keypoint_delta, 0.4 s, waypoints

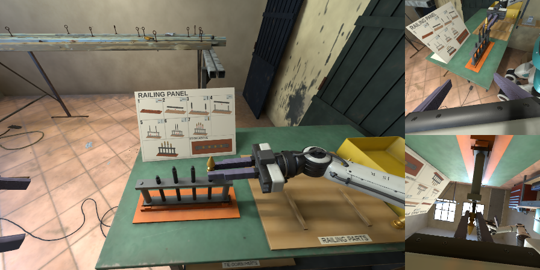R 28 347 275, -98 19 4, -4 0 -100, 20. L -353 296 144, 56 71 43, 61 0 -79, 128. Base. Camera 527, 0 63 78, 100 0 0

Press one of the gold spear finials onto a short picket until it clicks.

R501513500499499480500500520 L500500500 B500500500
